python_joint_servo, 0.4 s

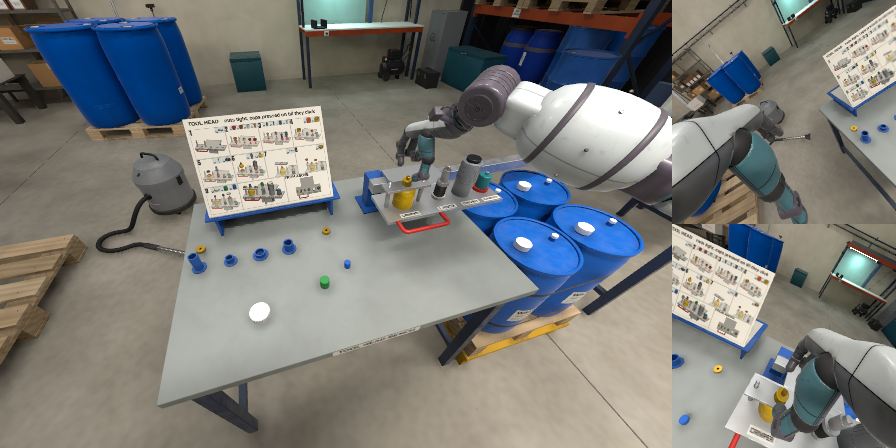R joints 90 68 -55 109 69 -66 39, 747 -353 279, -1 17 -99, 100 4 0, 38, tips 21 18 143, 23 97 144, 9 54 91. L joints 60 79 -3 109 77 -86 20, 635 544 434, 1 0 -100, -100 -1 -1, 119, tips 21 14 152, 30 -130 154, 6 -130 154. Torso joints 429. Base. Head -14 44. Camera 218 -20 647, 70 -18 -69, -24 -97 0
right.servo_j([1.566, 1.191, -0.958, 1.895, 1.196, -1.154, 0.688])
right.gripper.move(0.038)
right.move_thumb(0.021, 0.018, 0.143)
right.move_index(0.023, 0.097, 0.144)
right.move_middle(0.009, 0.054, 0.091)
left.servo_j([1.050, 1.376, -0.059, 1.909, 1.335, -1.497, 0.351])
left.gripper.move(0.119)
left.move_thumb(0.021, 0.014, 0.152)
left.move_index(0.030, -0.130, 0.154)
left.move_middle(0.006, -0.130, 0.154)
torso.move(0.429)
base.move(0.000, 0.000, 0.000)
head.move(-0.246, 0.766)

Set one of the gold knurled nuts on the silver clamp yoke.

right.servo_j([1.586, 1.187, -0.944, 1.894, 1.213, -1.185, 0.683])
right.move_thumb(0.022, 0.018, 0.143)
right.move_index(0.022, 0.098, 0.145)
right.move_middle(0.009, 0.054, 0.092)
left.servo_j([1.048, 1.376, -0.057, 1.909, 1.336, -1.496, 0.351])
left.move_thumb(0.021, 0.013, 0.152)
